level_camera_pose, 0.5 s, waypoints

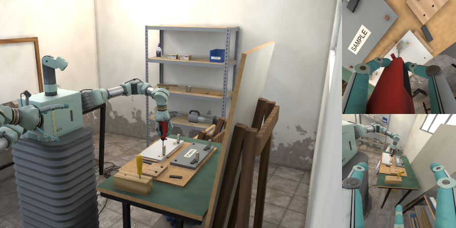R -454 397 1214, 61 29 74, 73 17 -67, 142, tips 0 -82 147, 71 41 147, -71 41 147. L -45 690 1857, 2 100 3, -66 4 -75, 38, tips 0 22 145, 29 -12 145, -22 -17 145. Base. Camera 859, 0 29 96, 100 -1 0
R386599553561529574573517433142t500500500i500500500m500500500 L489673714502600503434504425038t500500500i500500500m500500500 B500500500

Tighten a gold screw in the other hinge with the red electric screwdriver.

L489670714502600503433504426023t499486494i461507481m532516479
